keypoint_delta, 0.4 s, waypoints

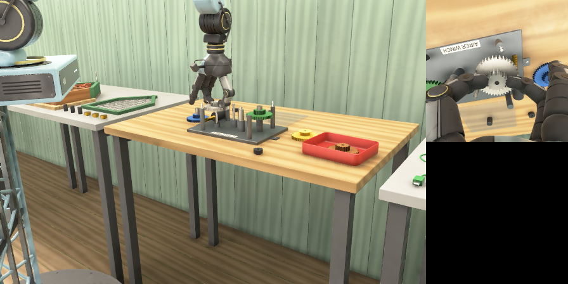R 0 295 1350, -2 100 3, -61 -4 79, 29, tips 0 -28 158, 30 103 173, 0 25 160, -30 95 176. Base. Camera 387, -1 30 95, 100 3 0

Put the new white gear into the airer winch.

R500510500492500512510501489t500504499i500500500m500494497r500500500 B500500500
